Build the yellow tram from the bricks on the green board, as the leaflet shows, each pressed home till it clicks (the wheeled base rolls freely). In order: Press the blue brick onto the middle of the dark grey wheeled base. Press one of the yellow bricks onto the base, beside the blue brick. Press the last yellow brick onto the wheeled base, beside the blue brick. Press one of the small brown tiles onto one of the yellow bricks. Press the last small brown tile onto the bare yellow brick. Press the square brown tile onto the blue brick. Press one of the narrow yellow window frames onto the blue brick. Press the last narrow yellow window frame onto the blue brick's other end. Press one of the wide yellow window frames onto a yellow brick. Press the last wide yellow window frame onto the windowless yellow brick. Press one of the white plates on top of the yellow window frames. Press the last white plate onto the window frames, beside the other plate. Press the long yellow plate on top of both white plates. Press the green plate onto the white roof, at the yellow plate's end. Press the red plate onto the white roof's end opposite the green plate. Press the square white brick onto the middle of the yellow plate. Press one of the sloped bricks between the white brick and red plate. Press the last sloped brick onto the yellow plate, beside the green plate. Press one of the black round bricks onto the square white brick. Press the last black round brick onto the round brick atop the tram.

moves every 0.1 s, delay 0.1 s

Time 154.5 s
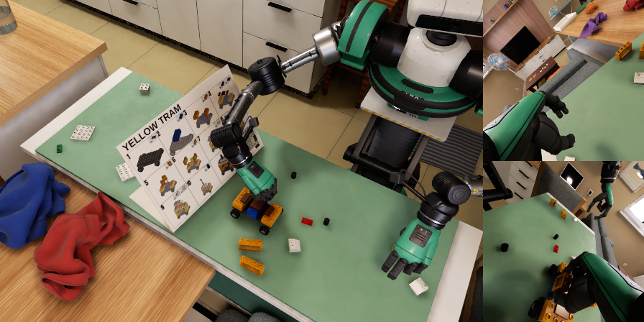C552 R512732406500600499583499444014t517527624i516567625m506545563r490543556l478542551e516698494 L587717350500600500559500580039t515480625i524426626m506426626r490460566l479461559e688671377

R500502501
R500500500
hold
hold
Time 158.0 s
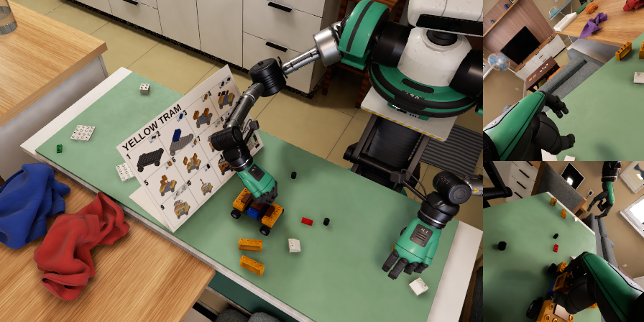C552 R512733405500600498583499445014t516527624i516567625m506545563r490543556l478542551e517699493 L588717350500600500559500580039t515480625i524426626m506426626r490460566l479461559e688671377

hold
R500502500
R500497500t501516496i502483495
R500496500t500505499i500494499
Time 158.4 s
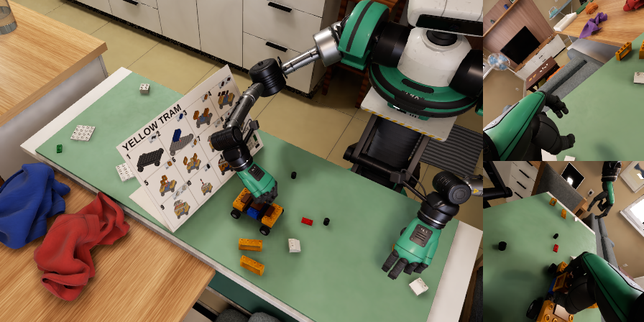C552 R512733405500600499583499445014t516527624i516567625m506545563r490543556l478542551e517699493 L587717350500600500559500580039t515480625i524426626m506426626r490460566l479461559e688671376

Rt500499500i500501500
hold
Rt500499500i500502500
Rt500498500i500502500
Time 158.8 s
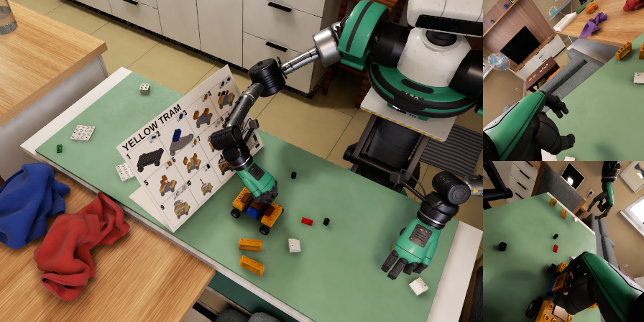C552 R512732405500600499584499445018t516525624i516570625m506545563r490543556l478542551e517698493 L587717350500600500559500580039t515480625i524426626m506426626r490460566l479461559e688671376

Rt500497500i500503500
hold
Rm500499505r500500503l500499501
Rt499498500m500500506r500499504l501497503
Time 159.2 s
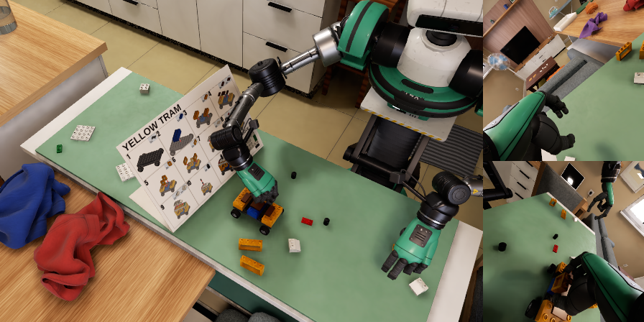C552 R512732405500600499584499445021t516522624i516573625m506545564r490543557l478542551e517698493 L587717350500600500559500580039t515480625i524426626m506426626r490460566l479461559e688671377

R500499500i499500500m500500506r501496505l501498506 L501499500
R500495500m500500506r500498506l501499504 L504493497
R501490500m500499505r500500504l500500502 L510488493
R501487500m500499504r500501503l500500502 L521489486
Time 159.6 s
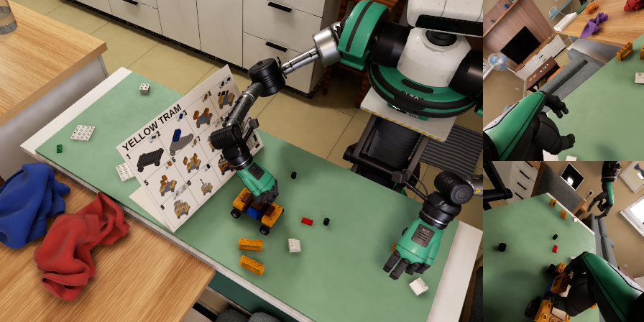C552 R512730405500600499583499445023t515521624i515573626m506544572r490540563l478540556e517698493 L589715349500600500559500580039t515480625i524426626m506426626r490460566l479461559e690670377

R500487501r500500502 L531493479
R500487500 L534496477
R500487500r500500502l500500502 L532499479
R500488500r500500501 L524499483
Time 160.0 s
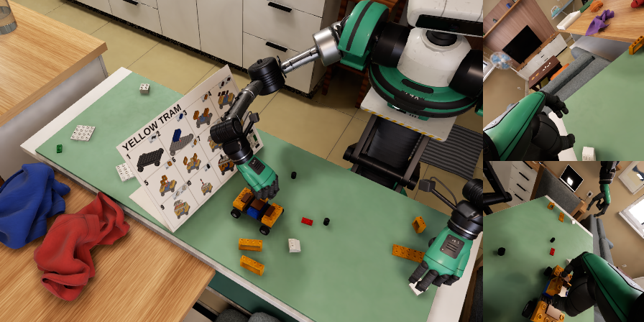C552 R512725405500600499584499445022t515521624i515573626m506543574r490540565l478540558e516696492 L603713340500600500559500580039t515480625i524426626m506426626r490460566l479461559e701670380

R501487500 L516499488
R506486500499501500500l501500501 L508500494
R513487498499502500500t500497500i500503500 L503500499
R527492496500505500500l501499501
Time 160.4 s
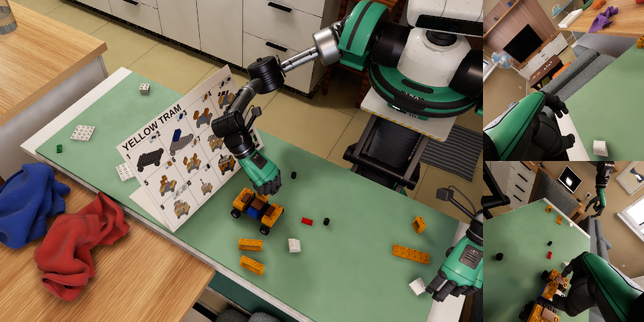C552 R515719404500600498583499444023t515520624i515573626m506543574r490540566l479540559e516695492 L607713336500600500559500580039t515480625i524426626m506426626r490460566l479461559e704670381

R540497495501508500500
R548501494501510500500e501507509
R550503493500510500500
R551504493500510499500
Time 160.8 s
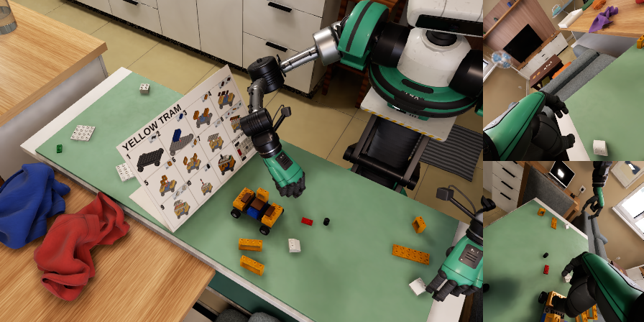C552 R534719402499600499574500433027t515518624i515576626m506543574r490540566l479539560e516698495 L607713336500600500559500580039t515480625i524426626m506426626r490460566l479461559e704670381

R552505493500511499500 L500500500
R552505493500511500500
R551504493499511500500
R551504493499510499500
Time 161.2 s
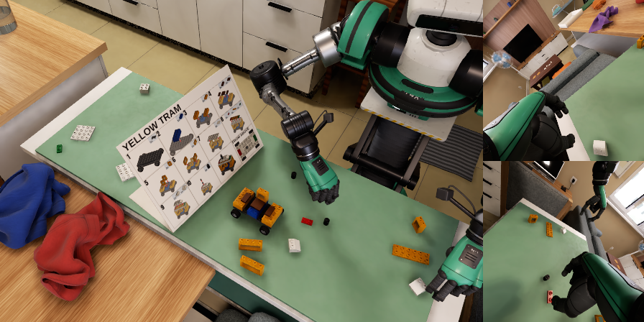C552 R557721399499600499563500422027t515518624i515576626m506543574r490540566l479539560e519702492 L607713336500600500559500580039t515480625i524426626m506426626r490460566l479461559e704670381

R551504493500510499500
R551505493500511500500
R551504493500511500500
R551504493500511500500
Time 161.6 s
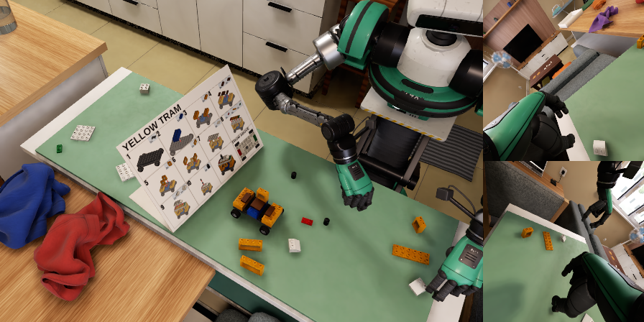C552 R579723396499600499550500413027t515518624i515576626m506543574r490540566l479539560e524706483 L607713336500600500559500580039t515480625i524426626m506426626r490460566l479461559e704670381

R551504493500510500500
R551504493500510500500
R551505493500511499500
R551505493500511499500
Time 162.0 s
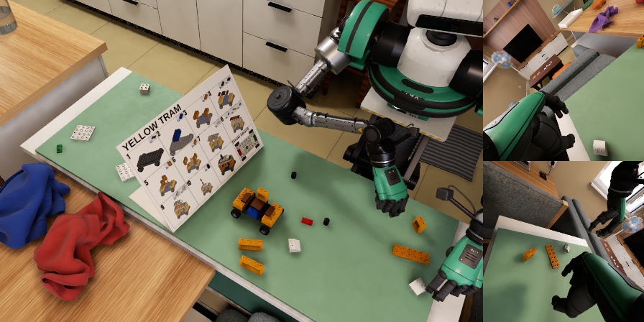C552 R601725393500600500535500406027t515518624i515576626m506543574r490540566l479539560e535710470 L607713336500600500559500580039t515480625i524426626m506426626r490460566l479461559e704670381

R550506494500510500500
R546509494499509500500
R538513495499508500500e527503482
R523515497500506500500
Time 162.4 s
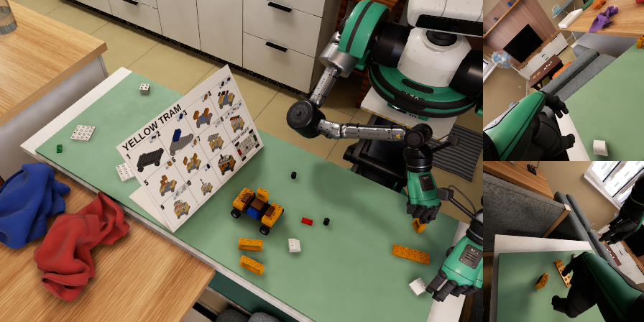C552 R620729390500600500522500402027t515518624i515576626m506543574r490540566l479539560e549712459 L607713336500600500559500580039t515480625i524426626m506426626r490460566l479461559e704670381

R510515499
R503510500
hold
hold
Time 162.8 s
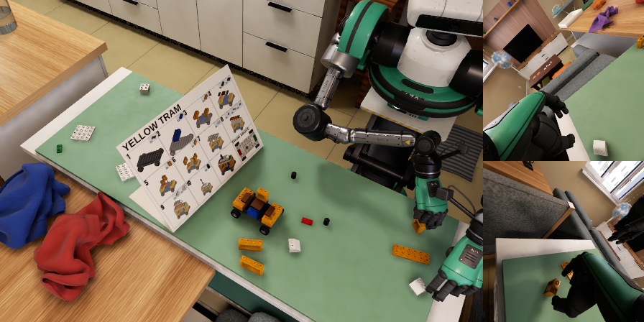C552 R623733390500600500520500402027t515518624i515576626m506543574r490540566l479539560e551713459 L607713336500600500559500580039t515480625i524426626m506426626r490460566l479461559e704670381

hold
R500504501
R500508500
R500512500
R500513500
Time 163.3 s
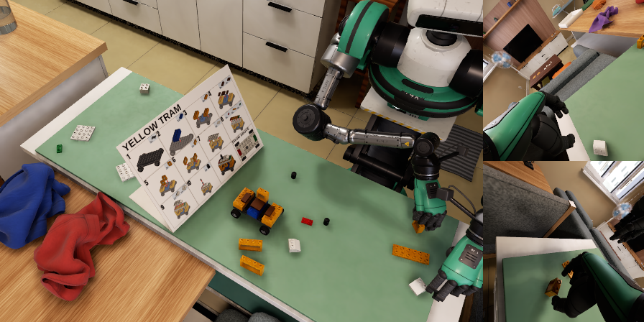C552 R623736390500600500520500402027t515518624i515576626m506543574r490540566l479539560e551714460 L607713336500600500559500580039t515480625i524426626m506426626r490460566l479461559e704670381

R500513501
R500512501
R500511500
R500510500
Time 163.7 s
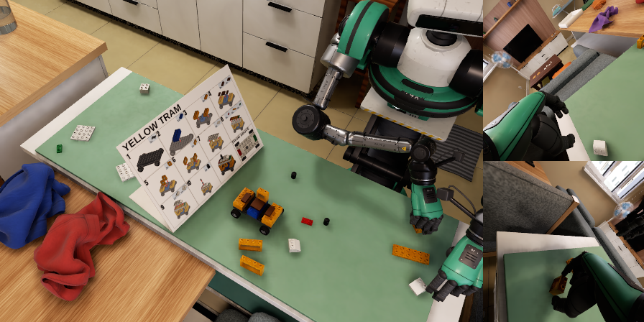C552 R623742390500600500520500402027t515518624i515576626m506543574r490540566l479539560e551716462 L607713336500600500559500580039t515480625i524426626m506426626r490460566l479461559e704670381

R500509500
R500507500
R500504500
hold
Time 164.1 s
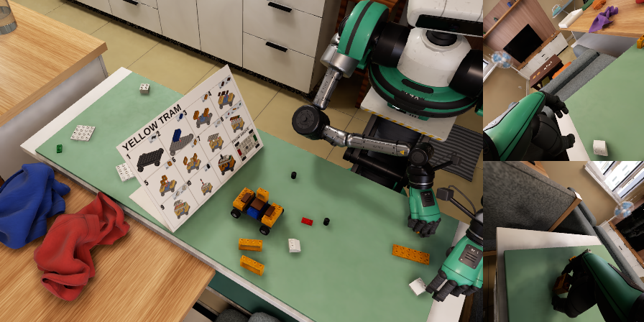C552 R623745390500600500520500402027t515518624i515576626m506543574r490540566l479539560e551717463 L607713336500600500559500580039t515480625i524426626m506426626r490460566l479461559e704670381

hold
Rt500503500i500497500
Rt500505500i500495500
Ri500495500
Rt500504500i500494500
Rt500503500i500494500
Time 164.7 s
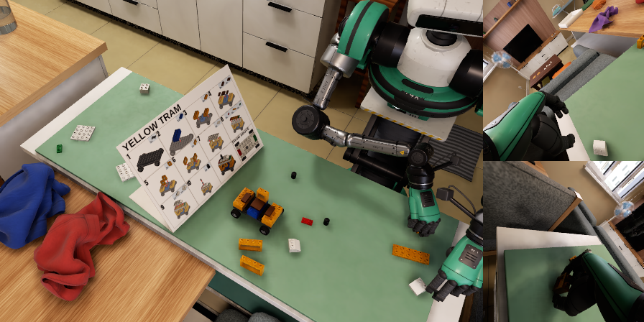C552 R623745390500600500520500402020t515522624i515571626m506543574r490540566l479539560e551717463 L607713336500600500559500580039t515480625i524426626m506426626r490460566l479461559e704670381

Rt500503501i500494500
Rt500503500i500499499
Rt500504499i501494498l500500499
Rt501512497i502486496m500500498r500500497l500500498
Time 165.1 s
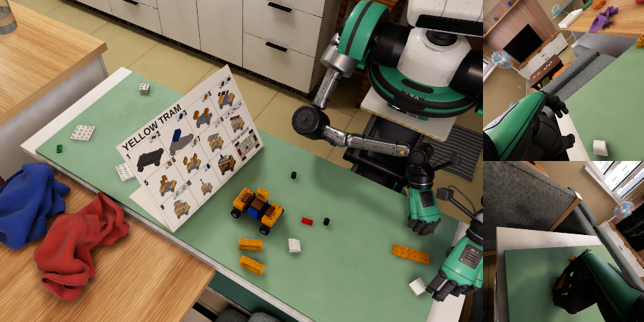C552 R623745390500600500520500402017t515524625i515568625m507543574r490540566l479539560e551717463 L607713336500600500559500580039t515480625i524426626m506426626r490460566l479461559e704670381

Rt501520494i503478493m500500497l501500497
Rt502522494i503478493m500500497r500500497
R500500500t502523493m500500497r500500497l501501497
Rm500500497r500500497
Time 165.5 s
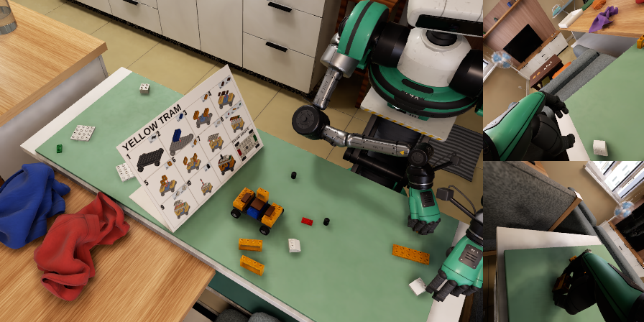C552 R623745390500600500520500402015t515525624i515565625m507543571r490540563l479539557e551717463 L607713336500600500559500580039t515480625i524426626m506426626r490460566l479461559e704670381

Rm500500497r500500497l500500498
Rm500500497r500500497l500500498
R500498501
R500496501t502521494m500500497r500501497l500501498
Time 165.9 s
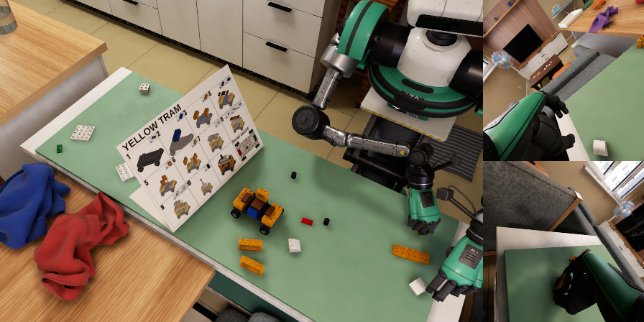C552 R623745390500600500520500402014t515525624i515566625m507544567r490540560l479539554e551717463 L607713336500600500559500580039t515480625i524426626m506426626r490460566l479461559e704670381

R500492500
R500490500m500500497l500501498
R500489500
R500490500m500501498r499501499l500501499
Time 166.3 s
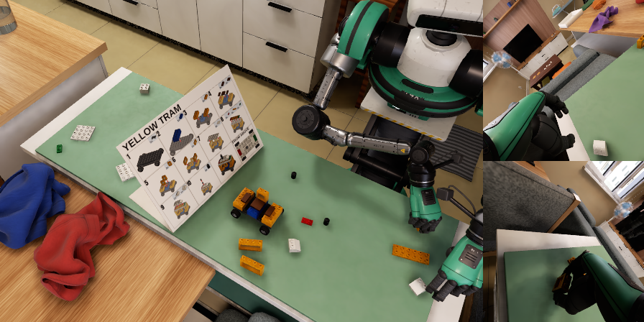C552 R623742390500600500520500402014t515525624i515566625m507544564r490541557l479541552e551716462 L607713336500600500559500580039t515480625i524426626m506426626r490460566l479461559e704670381

R500494500
hold
Rm500501500r500501499
hold
R500498500
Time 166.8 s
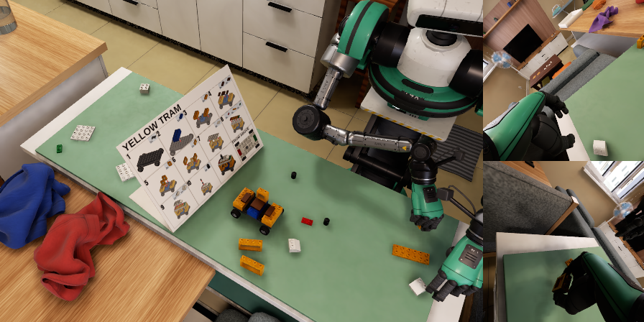C552 R623740390500600500520500402015t515525624i515566625m507545563r490542556l478541551e551716461 L607713336500600500559500580039t515480625i524426626m506426626r490460566l479461559e704670381

R496491501500499500500
R490482501500497500500
R477476501500495499500e480488503
R464473501500493499500 Le500496500
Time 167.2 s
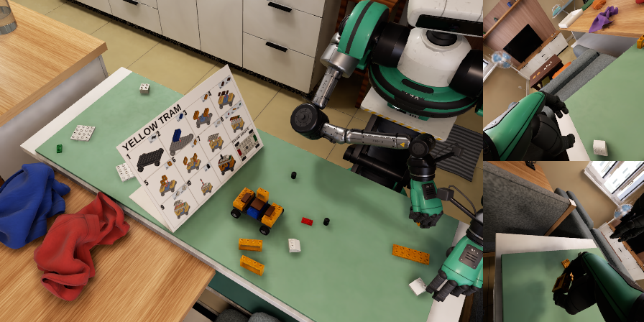C552 R618733390500600500524500403015t515525624i515566625m507545563r490542556l478541551e547713462 L607713336500600500559500580039t515480625i524426626m506426626r490460566l479461559e704670381

R456473502500491500500
R453473502501490500500
R452474502501490499500
R451475502500490499500
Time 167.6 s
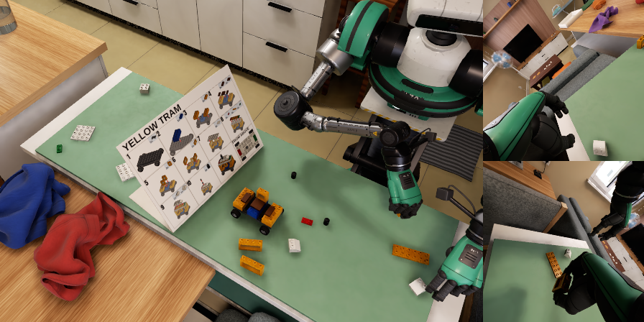C552 R599722391501600500537500407015t515525624i515566625m507545563r490542556l478541551e534707469 L607713336500600500559500580039t515480625i524426626m506426626r490460566l479461559e704669381

R450478502500490500500
R448482502501490500500
R447487503501490500500
R446491503501490500500
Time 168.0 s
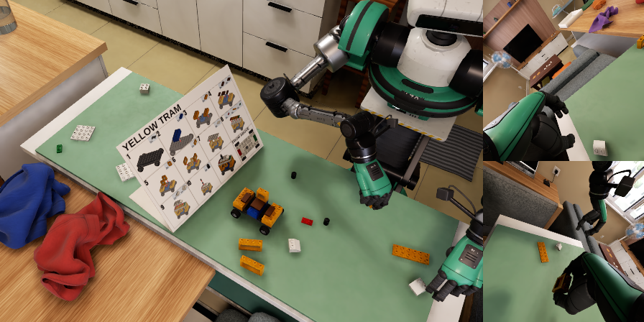C552 R576714392501600501551500414015t515525624i515566625m507545563r490542556l478541551e524702478 L607713336500600500559500580039t515480625i524426626m506426626r490460566l479461559e704669381

R446495502500490500500
R446498502500490500500
R446500502501490500500
R446500502501490500500
